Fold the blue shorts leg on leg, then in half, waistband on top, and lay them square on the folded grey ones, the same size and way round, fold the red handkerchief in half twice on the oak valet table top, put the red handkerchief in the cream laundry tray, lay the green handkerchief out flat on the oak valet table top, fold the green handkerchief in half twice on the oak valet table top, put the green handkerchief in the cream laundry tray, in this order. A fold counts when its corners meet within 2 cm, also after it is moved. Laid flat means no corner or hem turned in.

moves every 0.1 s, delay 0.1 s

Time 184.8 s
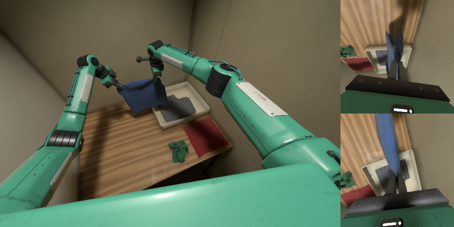C551 R475628421485597518473479594007e548569346 L425628406536588530473480594005e404609306 E491552

B535508473
L501497497500499501500 B527507478
B516504487
hold
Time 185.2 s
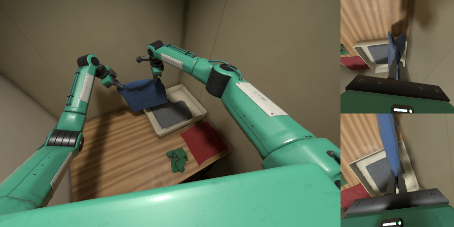C552 R476629419485598517473480594007e550569340 L426630404536589529473481594005e404609298 E491552

hold
hold
hold
hold
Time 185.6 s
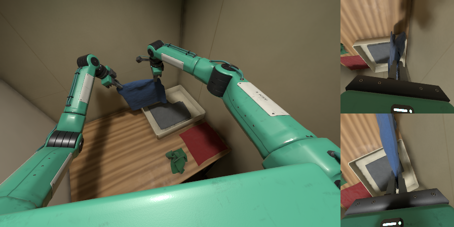C551 R476628420485597518473479594007e549569343 L425628405536589530473480594005e404610301 E491552

hold
hold
hold
hold
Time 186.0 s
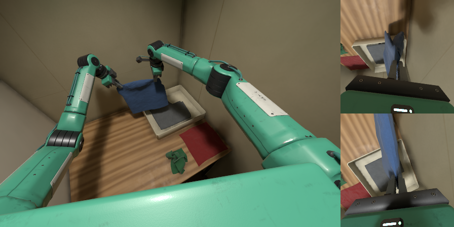C552 R476629419485597517473480594007e549569341 L425629405536589529473480594005e404609300 E491552

hold
L501499499
hold
hold
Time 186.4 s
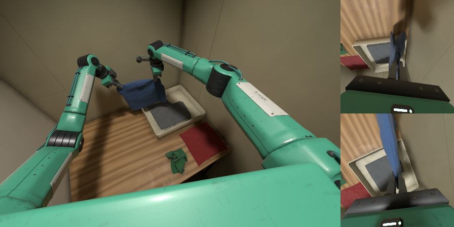C551 R476629420485597517473479594007e549569342 L425629405536589529473480594005e404609300 E491552

hold
hold
hold
hold
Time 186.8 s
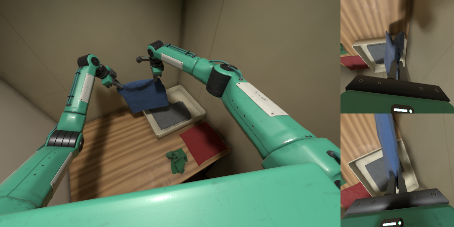C551 R476629420485597517473479594007e549569342 L426629405536589529473480594005e404609300 E491552

hold
hold
hold
hold
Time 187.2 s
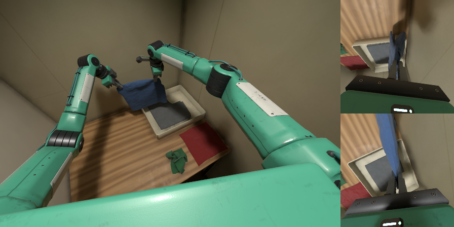C551 R476629420485597517473480594007e549569342 L426629405536589529473480594005e404609300 E491552

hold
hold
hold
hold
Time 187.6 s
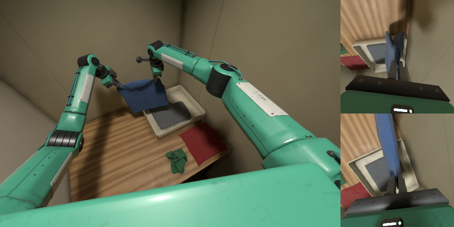C551 R476629420485597517473480594007e549569342 L426629405536589529473480594005e404609300 E491552

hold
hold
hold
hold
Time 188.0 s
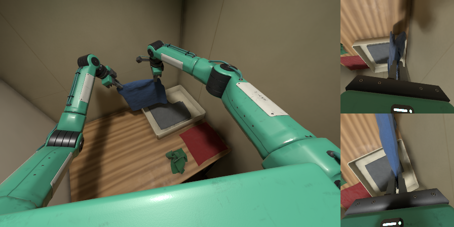C551 R476629420485597517473479594007e549569342 L426629405536589529473480594005e404609300 E491552

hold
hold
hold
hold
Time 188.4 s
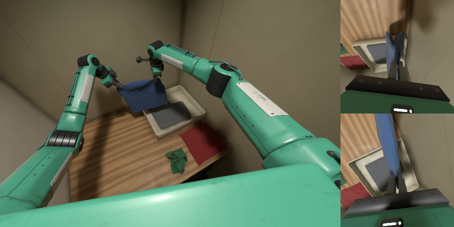C551 R476629420485597517473480594007e549569342 L426629405536589529473480594005e404609300 E491552

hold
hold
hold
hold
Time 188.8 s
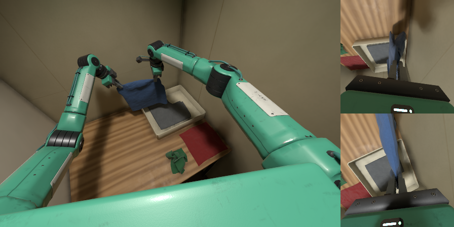C551 R476629420485597517473479594007e549569342 L426629405536589529473480594005e404609300 E491552

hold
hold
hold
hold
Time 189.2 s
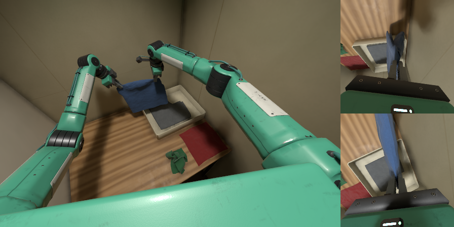C551 R476629420485597517473480594007e549569342 L426629405536589529473480594005e404609300 E491552

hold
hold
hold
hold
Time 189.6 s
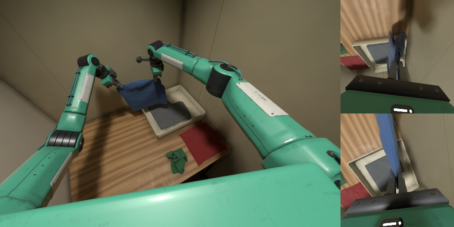C551 R476629420485597517473480594007e549569342 L426629405536589529473480594005e404609300 E491552

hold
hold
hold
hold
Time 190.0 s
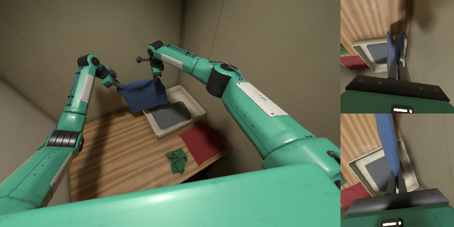C551 R476629420485597517473480594007e549569342 L426629405536589529473480594005e404609300 E491552

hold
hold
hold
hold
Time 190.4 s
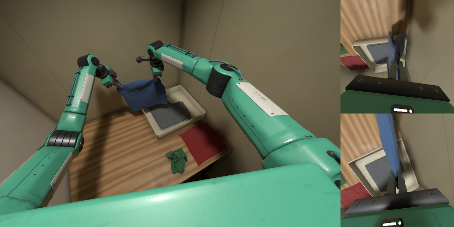C551 R476629420485597517473480594007e549569342 L426629405536589529473480594005e404609300 E491552

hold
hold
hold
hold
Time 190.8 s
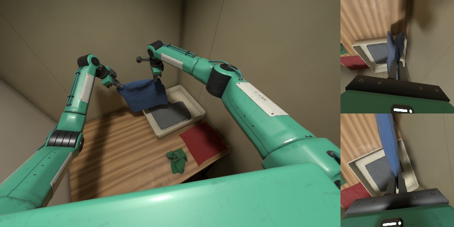C551 R476629420485597517473480594007e549569342 L426629405536589529473480594005e404609300 E491552

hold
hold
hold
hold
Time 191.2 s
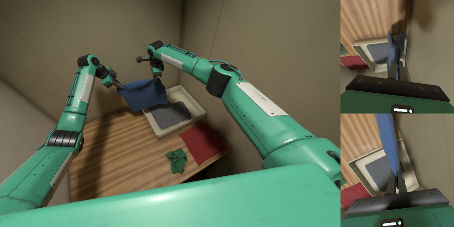C551 R476629420485597517473480594007e549569342 L426629405536589529473480594005e404609300 E491552

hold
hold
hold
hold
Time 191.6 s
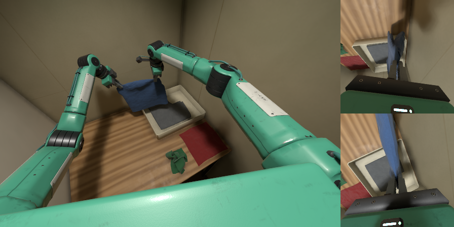C551 R476629420485597517473480594007e549569342 L426629405536589529473480594005e404609300 E491552

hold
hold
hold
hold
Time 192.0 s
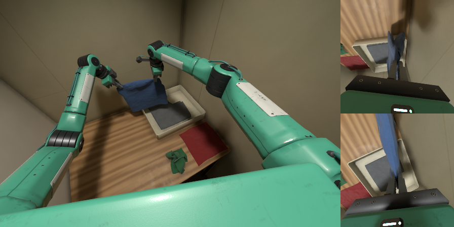C551 R476629420485597517473480594007e549569342 L426629405536589529473480594005e404609300 E491552

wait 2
L501498499
R505498501502499500500 L505497500502499501500
R508497505504498500500 L509496503504498501500
R512496508506498501500 L514496505506498502500
R514495510507498501500 L516495506507498502500
